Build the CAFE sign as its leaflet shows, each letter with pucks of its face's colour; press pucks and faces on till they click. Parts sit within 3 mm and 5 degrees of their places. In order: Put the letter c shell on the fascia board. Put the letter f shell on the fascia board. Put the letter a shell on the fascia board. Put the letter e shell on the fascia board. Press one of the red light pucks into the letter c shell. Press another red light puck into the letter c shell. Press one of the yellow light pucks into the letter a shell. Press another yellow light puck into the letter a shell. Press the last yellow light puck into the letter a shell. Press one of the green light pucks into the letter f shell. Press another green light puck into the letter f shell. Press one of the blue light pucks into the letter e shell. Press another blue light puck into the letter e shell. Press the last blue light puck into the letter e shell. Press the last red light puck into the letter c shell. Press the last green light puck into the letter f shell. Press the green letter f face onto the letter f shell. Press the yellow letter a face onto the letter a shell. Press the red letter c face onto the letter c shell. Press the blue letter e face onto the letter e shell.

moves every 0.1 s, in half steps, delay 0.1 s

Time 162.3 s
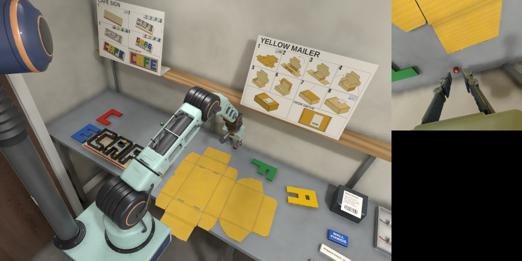C542 R564728489522591536414500551032e511610407

R509528509
R508526511
R504522509
R504514506
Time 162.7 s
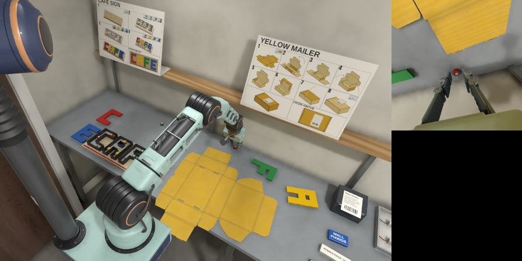C542 R566734491522591536414500551032e512615408

R503508504
R502502501
R500502500
R500502500500500500476
hold
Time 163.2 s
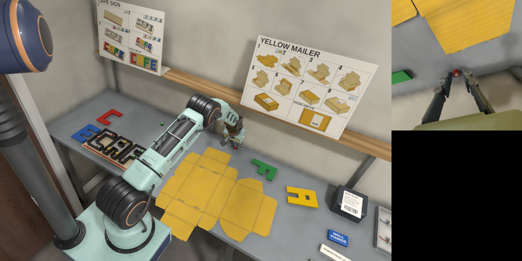C542 R566735492522591536414500551032e513618409

hold
hold
hold
hold
